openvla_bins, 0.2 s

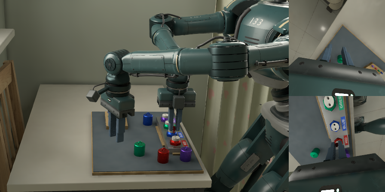R 93 95 1359, -5 94 34, 99 0 14, 10. L -78 108 1202, -5 94 33, -52 -31 80, 31. Base. Camera 622, 5 -94 -33

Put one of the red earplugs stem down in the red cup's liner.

130 129 126 128 129 129 19 128 128 128 128 128 128 72 128 128 128
